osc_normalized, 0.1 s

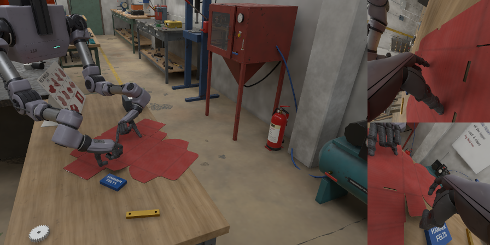R 669 -168 826, 22 19 -96, 47 84 28, 25, tips 17 20 108, 24 75 110, 5 43 74, -11 40 66, -27 38 59. L 552 47 796, 42 -28 -86, 48 88 -5, 73, tips 16 13 123, 26 -106 124, 5 -44 74, -11 -40 67, -27 -38 59. Base. Camera 1364 -750 1447, -47 76 -45, 85 53 1

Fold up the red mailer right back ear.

[0.002, -0.013, -0.045, 0.011, 0.000, 0.004, 0.45, 0.000, 0.000, 0.000, 0.000, 0.000, 0.000, 0.000, 0.000, 0.000, 0.000, 0.000, 0.000, 0.000, 0.000, 0.000, 0.000, 0.000, 0.000, 0.000, 0.000, 0.000, -0.21, -0.006, -0.004, 0.001, 0.000, 0.000, 0.000, 0.000, 0.000, 0.000, 0.000, 0.000, 0.000, 0.000, 0.000, 0.000, 0.000, 0.000, 0.000]
